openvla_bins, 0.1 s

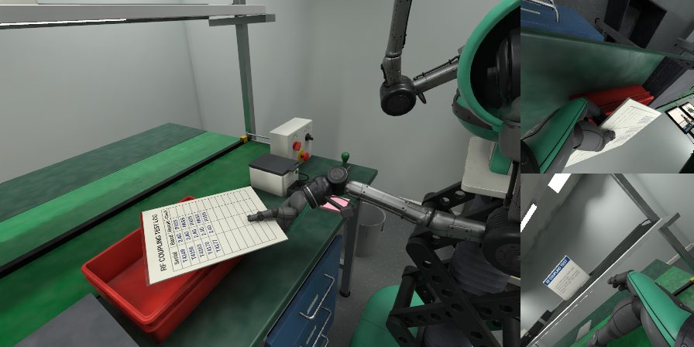R 105 -459 602, -88 33 -34, -46 -47 75, 96, tips 15 -12 123, 21 106 124, 4 106 125, -13 107 122, -28 104 102. L -17 106 618, -96 -6 -29, 18 -88 -43, 0, tips 17 -42 124, 22 -54 126, 5 -53 125, -13 -52 121, -27 -50 109. Camera 1300, -7 -87 -48

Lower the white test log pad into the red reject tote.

128 128 128 128 128 128 255 128 128 128 128 128 128 128 128 128 128 128 128 128 128 128 114 122 132 131 119 114 0 128 128 128 128 128 128 128 128 128 128 128 128 128 128 128
